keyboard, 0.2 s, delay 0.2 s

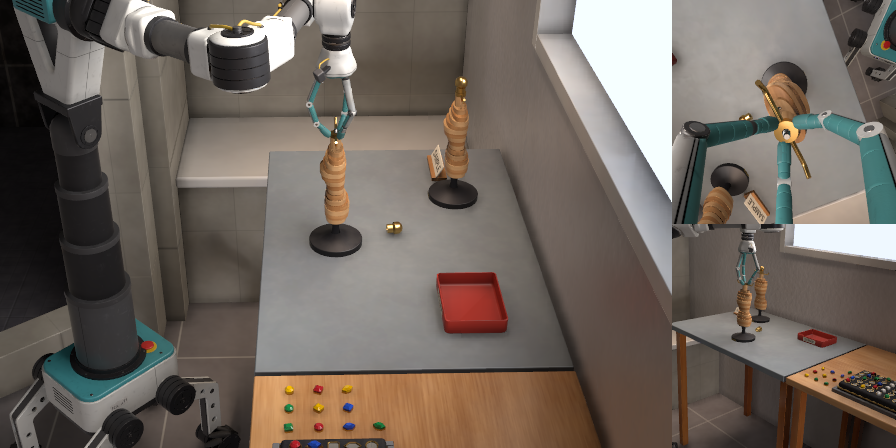R 1 994 1907, 0 100 2, -57 -2 82, 19, tips 0 -13 199, 14 9 199, -16 10 199. Base. Camera 1285, 0 54 84, 100 0 0

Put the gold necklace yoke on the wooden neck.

> z7 thumb 0 -3 0 index 1 1 0 middle -2 2 0
